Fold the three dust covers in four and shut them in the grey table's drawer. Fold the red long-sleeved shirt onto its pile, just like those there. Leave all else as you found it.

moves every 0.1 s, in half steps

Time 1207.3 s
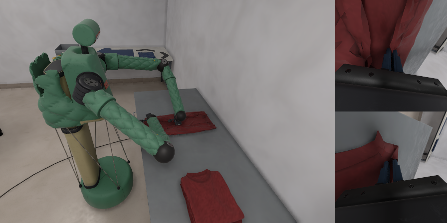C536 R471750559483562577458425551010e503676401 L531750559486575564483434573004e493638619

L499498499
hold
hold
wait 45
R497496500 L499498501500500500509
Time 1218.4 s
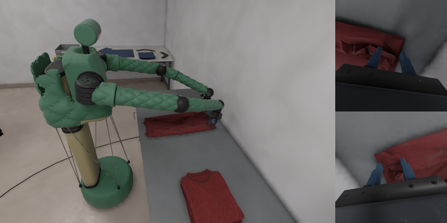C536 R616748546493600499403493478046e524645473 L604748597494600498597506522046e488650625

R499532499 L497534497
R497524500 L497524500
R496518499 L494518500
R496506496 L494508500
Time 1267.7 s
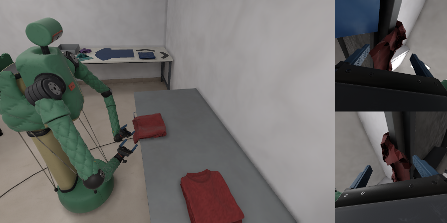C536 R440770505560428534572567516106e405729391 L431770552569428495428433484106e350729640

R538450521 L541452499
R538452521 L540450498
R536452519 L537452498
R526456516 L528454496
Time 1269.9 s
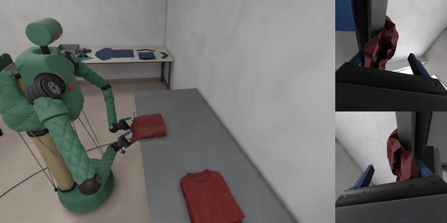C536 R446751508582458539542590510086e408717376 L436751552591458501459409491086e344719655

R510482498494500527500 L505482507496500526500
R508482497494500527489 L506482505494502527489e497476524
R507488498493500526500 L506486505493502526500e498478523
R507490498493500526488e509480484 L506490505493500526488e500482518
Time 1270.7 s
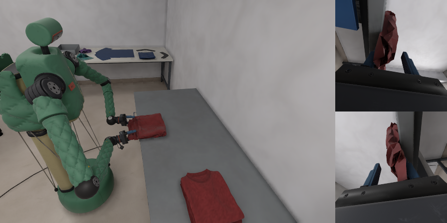C536 R450748508591493541507600502056e408710368 L439748554600493502493400498056e342711663

R501496499498500509500 L501496501498500509500
hold
hold
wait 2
R501502501499500504488 L501502501499500504488
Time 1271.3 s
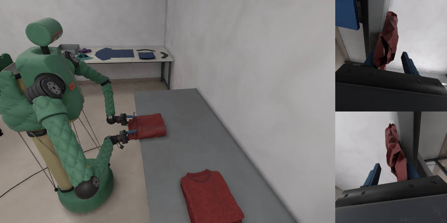C536 R450747508591495541505600501056e408709367 L439748554600495502495400499056e342711664

R504508501498500509477 L504508501498500509477
R504508501498500509500 L504508501498500509500
R503508500498500509475 L501508501499500507490
R500508500499500507500 L499508501499500507500
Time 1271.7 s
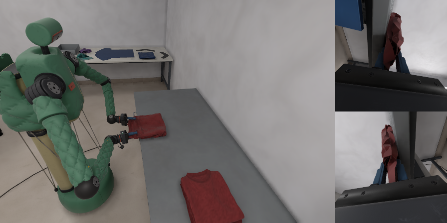C536 R451749508591501541499600500024e409709367 L440750554600501502501400500023e342710664

R499508499499500507492 L497506500499500507493
R497506500 L499506499
R497504500499500501493 L499504499500500503493
R497506500499500501500 L499506499
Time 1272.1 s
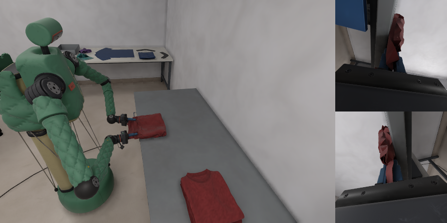C536 R451751508591504541496600499010e409709367 L440751554600504502504400501012e342710664

R499506499500500500495 L497506500499500501494
R499506499500500500495 L497506500500500500494
R497504500 L497504500500500500495
L499502499500500500495
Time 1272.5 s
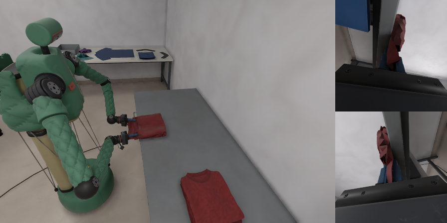C536 R451753508591505541495600499009e408710367 L440753554600505502505400501010e341711664

L499500499500500500495
hold
hold
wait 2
R500482500499500507500e513486498 L500482500497500506500e510488507
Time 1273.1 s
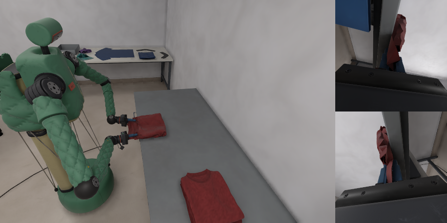C536 R451753508591505541495600499009e408710367 L440753554600505502505400501010e341711664

R503466500497500516500 L503466503496500513500e514478515
R507444501494500524500 L506444503494500524500e517466523
R509430502493500532500 L509430502493500532500e520462526
R511420502492500533500 L511422502492500533500e528456525
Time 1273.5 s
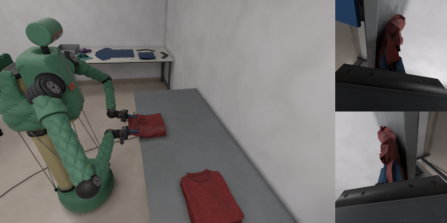C536 R453742508589523540477597495009e412704364 L442742555597523501523403505010e344705668

R514422502492500533500 L516422503492500533500e538454523
R519426503493500534500 L520424505493500534500e546452520
R524426506492500536500 L523426504493500534500e551450518
R527426508492500536500 L527426506492500536500e555444517
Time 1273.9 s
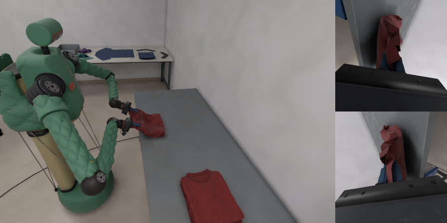C536 R457727509580546538454588490009e421694363 L446727556589545500545411510010e352696672

R530428508492500536500 L532430507492500536500e559442512
R535432509492500536500 L535432509492500536500e560442511
R540436509491500535500 L537434509491500535500e560440508
R542440510492498533500 L542438510491500535500
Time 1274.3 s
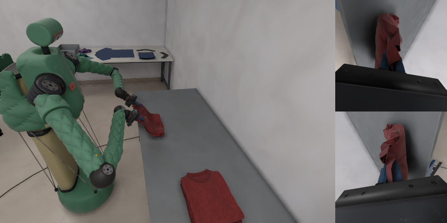C536 R465714511567566535434574485009e432682366 L454714557576565496565425515010e363684675

R547440510492500536500 L547438510492500536500
R549444511492500536500 L547446510493500534500
R552446511492500536500 L552448511493500534500
R556450512492500536500 L554450511492500536500
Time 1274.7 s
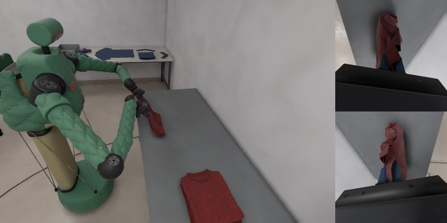C536 R476703513548582531418555482008e442671371 L465703560558581493581444518010e374673675

R557454514492500536500 L557452514492500536500
R557460514493500534500 L557458514492500536500
R560462514493500534500e541466544 L560462514491500535500
R560460514492498536500 L559458512491498535500
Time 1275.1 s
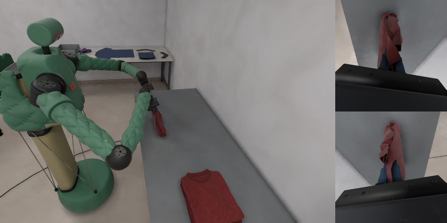C536 R489695516526593526408532479008e450663378 L478696563536593487592467521010e385665672

R560454511492498533500 L553456510492498533500
R551448508492494530500 L541446505493494532500
R546440503492488527500 L531440498492488530500
R540438501491482525500 L516436491492482527500
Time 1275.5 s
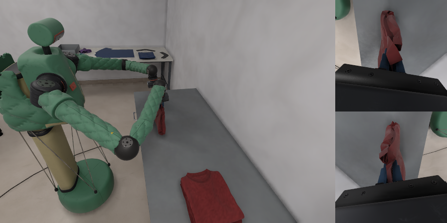C536 R500685518504598522405510472008e458656387 L487685563516597483596489528010e396660666

R535438497494480522500 L503438484493478523500e545474471
R528446496495474514500 L490446475495472514500
R524456492497468506500 L478454470497468506500
R521460492499466501500 L471460463499466504500
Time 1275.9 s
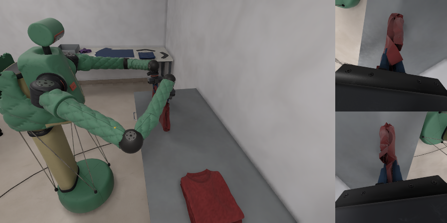C536 R506676517492598518411501454008e462650393 L484675558510598483589499546010e402655662

R519462490499466501500 L471460463499466501500
R515468492499472501500 L474468469499472501500
R511476494497480500500 L480478480499480501500
R504486498499488499500 L488488489499488501500
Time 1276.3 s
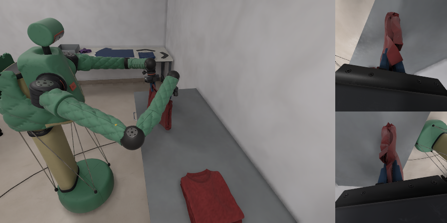C536 R509670515488598515421500439008e463647395 L480670553512598484579500561010e404654660

hold
L497496500
hold
hold
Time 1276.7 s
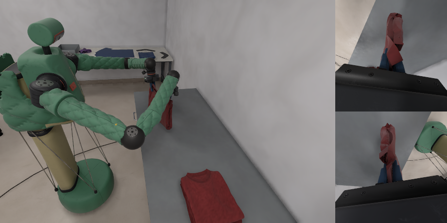C536 R509670515488598515422500438008e464646396 L480670553512598484579500562010e405654660

hold
hold
hold
hold
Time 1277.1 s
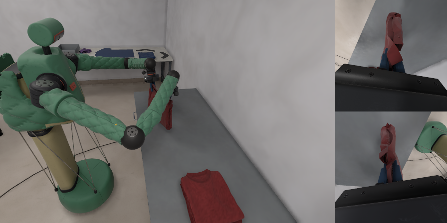C536 R509670515488598515422500438008e464646396 L480670553512598484579500562010e405654660

hold
R499494499500494500500 L494496489500492500500
R501494496500486500500 L489494479500486500500
R504492493500480500500 L484492464500480500500
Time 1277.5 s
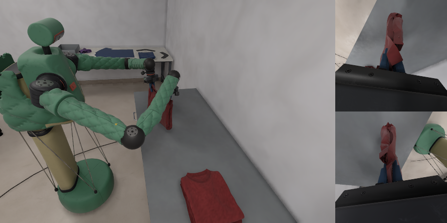C536 R510670515487598515425500433008e464646396 L479670550513598485575500567010e406654659

R508492491500474500500 L481492456500474500500
R511490488500472500500 L477492450500470500500
R511492488500472500500e508494518 L479492452500470500500
R509492490500470500500e506492514 L479492452500470500500
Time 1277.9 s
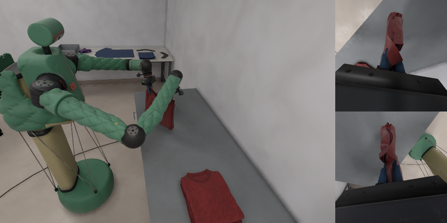C536 R512669513485598512438500422008e464645396 L476669541516598488561500579010e411655653

R507492490500470500500 L479490449500470500500
R504490490500472500500 L479490449500470500500e532482470
R501492487500472500500e508480509 L477492445500470500500e535462470
R496494486500472500500e506464503 L479494446500472500500e534470468
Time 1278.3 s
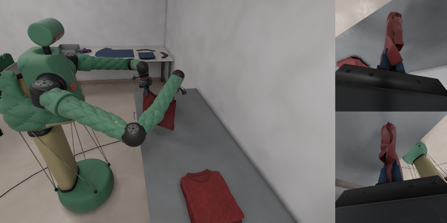C536 R514668510482598509457500410008e465642397 L472668529518598492541499591010e418650646

R493492483499470499500e504470501 L477494439499472501500e537470461
R492494485499470499500e503490505 L478496440499472501500e536462463
R493494483500472500500e503498505 L478494440499472499500e536472454
R491496484500472500500e501484501 L480494442499472499500e536478451
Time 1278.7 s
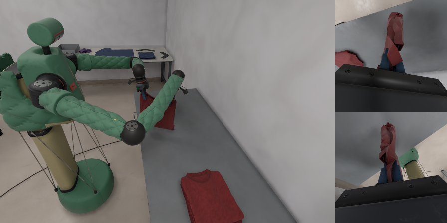C536 R513668506481598505477500403008e464637394 L468668516519598496523500597010e426643638

R491496484500472500500e503470500 L478496443500474500500e534462456
R492494488500476500500e503476503 L482494454500478500500e528462463
R494492492500482500500 L484494467500484500500
L491496484497490500500
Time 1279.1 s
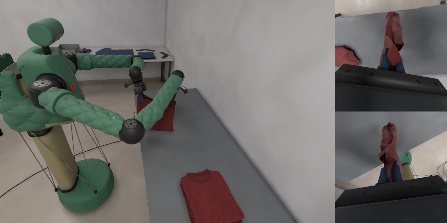C536 R512668503480598502492500400008e464632392 L465667507520598499509500600010e431636630

hold
hold
hold
hold
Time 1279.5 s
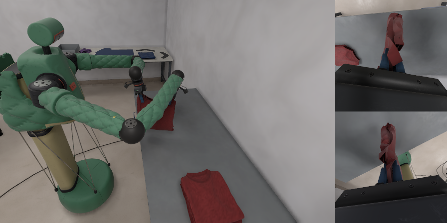C536 R512668504480598502492500400008e464632392 L465668507520598498508501600010e432637629

hold
hold
L496496502
hold
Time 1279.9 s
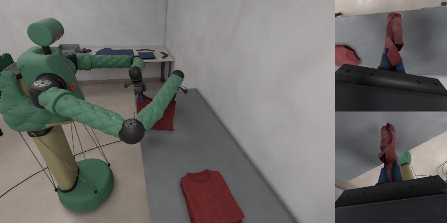C536 R512668503480598502492500400008e464632392 L465667507520598498508501600010e432637629

L496496502
hold
hold
R496496502500498500500 B500499500
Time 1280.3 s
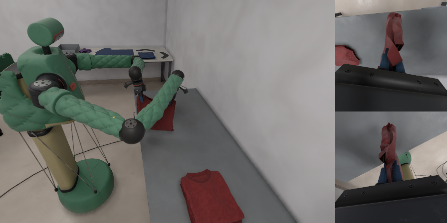C536 R512668504480598502492500400008e464632392 L465667507520598498508501600010e432637629

B501497501
B501493502
B502488503
B503483504
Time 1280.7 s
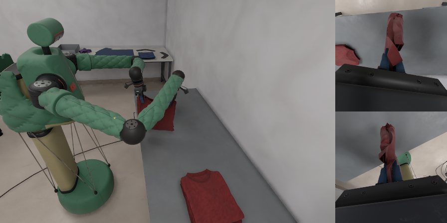C536 R513668502480598501493500400008e465633390 L466667505520598498507501600010e432637627

B505479505
B506475506
L497496500 B507471507
B507467508
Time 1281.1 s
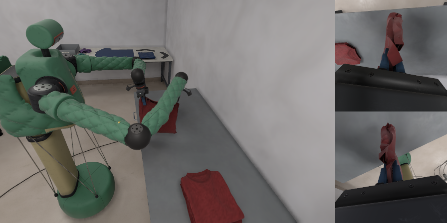C536 R518668495480598501495500400008e472633384 L471667498520598498506501600010e434637620

B508463509
B508459510
B509457510
R497496500 B510453511
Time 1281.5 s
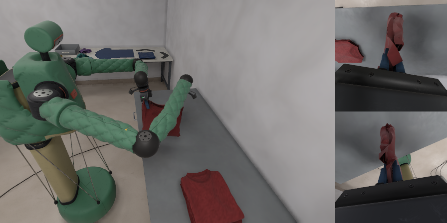C536 R525668486480598501498500400008e482633373 L478667487520598499503501600010e438637608

B511450512
B511448512
B512445513
B513442514
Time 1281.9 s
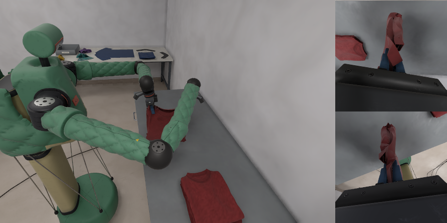C536 R535668473480598500501500400008e495633360 L488667473520598500499501600010e443637593

B513441514
B513439514
B513440514
B514438515
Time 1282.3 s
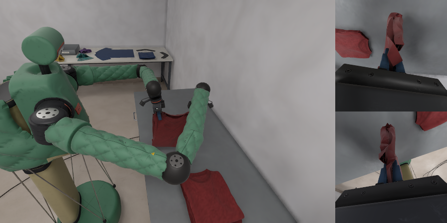C536 R547668460480598499505500400008e512633345 L500667457520598500495501600010e450637576

B514437515
B514438515
B514439515
B514438515
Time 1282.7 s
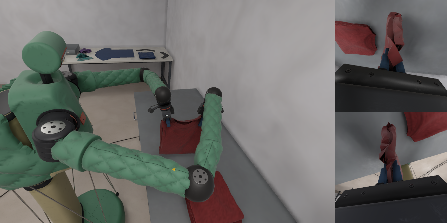C536 R560668447480598498510500400008e530632331 L513667442520598501491500600010e458637559

B513440514
B513439514
B513442514
B512444513
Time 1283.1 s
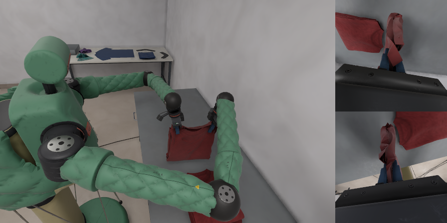C536 R571668436480598498513500401008e547632317 L524667429520598502487500599010e466637543

B512445513
B511449512
B511450512
B510453511
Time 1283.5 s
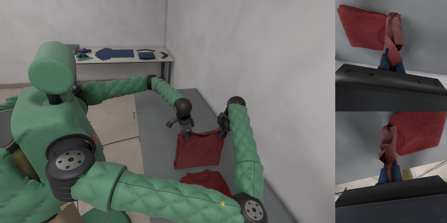C536 R584668424480598497517500401008e563632306 L537667416520598503483501599010e474637528

B509457511
B509461510
B508465508
B507467507
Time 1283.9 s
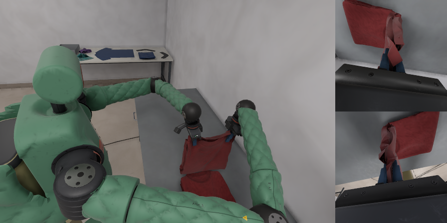C536 R593668417480598496519500402008e576632298 L546667408520598503481501598010e481637518

B506472507
B505475506
B504480505
B503484504
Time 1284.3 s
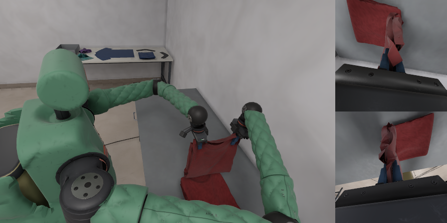C536 R598668412480598496521500402008e584632293 L552667402519598504479500598010e485637511

B503489503
B502493502
hold
hold
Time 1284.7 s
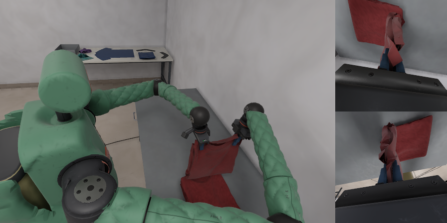C536 R600668412480598496522500402008e586632291 L553667401519598504479501598010e486637509

hold
hold
hold
hold
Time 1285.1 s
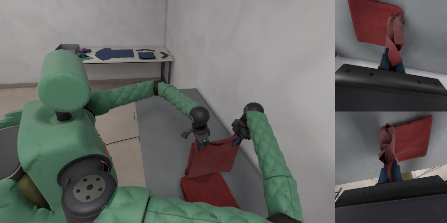C536 R599668411480598496522500402008e586632291 L553667401520598504479501598010e486637509

hold
hold
hold
hold
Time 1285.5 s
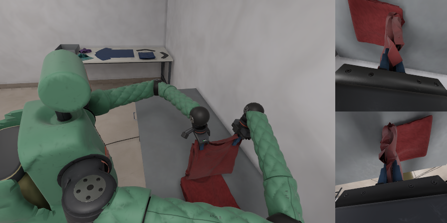C536 R599668412480598496522500402008e586632291 L553667401520598504479501598010e486637509

hold
hold
hold
hold
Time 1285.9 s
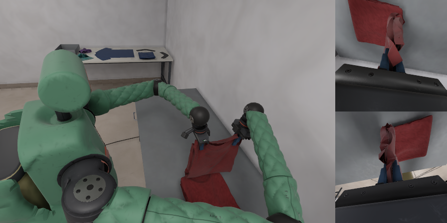C536 R599668412480598496522500402008e586632291 L553667401519598504479501598010e486637509

hold
hold
hold
hold
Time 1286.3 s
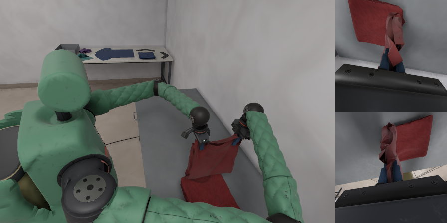C536 R599668412480598496522500402008e586632291 L553667401520598504479501598010e486637509

R497496500
hold
hold
hold
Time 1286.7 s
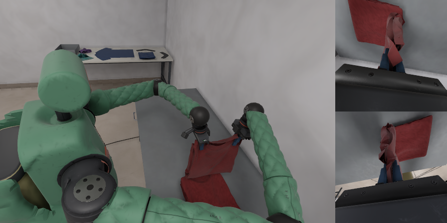C536 R600668411480598496522500402008e586633291 L553667401519598504479501598010e486637509

hold
hold
hold
hold
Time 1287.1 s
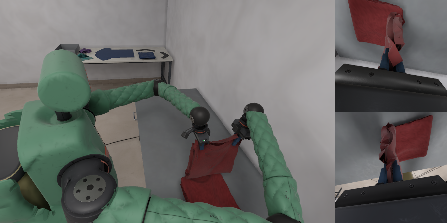C536 R600668412480598496522500402008e586633291 L553667401520598504479501598010e486637509

hold
hold
hold
hold
hold
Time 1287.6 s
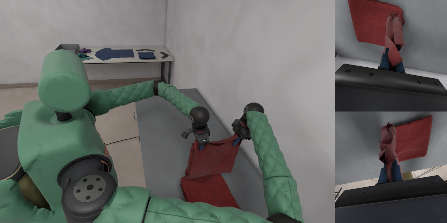C536 R600668411480598496522500402008e586633291 L553667401520598504479501598010e486637509

hold
hold
hold
R499496486 L499498486
R501498469 L501498469
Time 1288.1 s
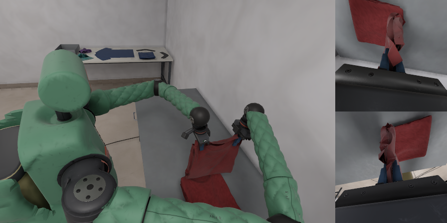C536 R600668410480598496522500402008e586633290 L554668400519598503479501598010e487637508

R504498447 L503500446
R506500433 L505498435
R507500429 L506500427
R507500429 L506500427
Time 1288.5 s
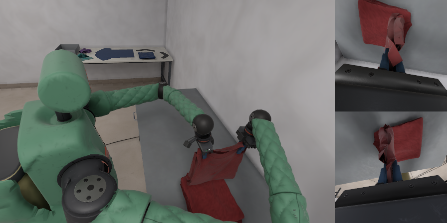C536 R602669396480598496522500402008e584633279 L555668386519598504479500598010e495637499

R507498429e487500445 L505500429
R507498432e487498451 L505500432
R507498429e484500446 L505500429
R507500429e483504450 L506500427e542492438
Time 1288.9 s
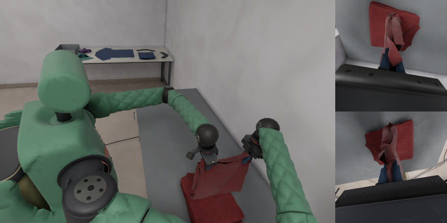C536 R604669382480598496522500402008e581633265 L557669372519598504479500598010e504638487

R509498427e482502449 L507498426e541458442
R509498427e480502450 L506500425e541450440
R509500430 L505500429500498500500
R507502432 L505502429
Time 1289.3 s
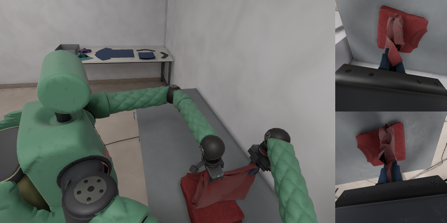C536 R606670366480598496522500402008e576632252 L559670356519598505478500598010e512629475

R506506430 L506506430
R507510432 L505512432
R507516432 L505518432
R506518436 L503518433
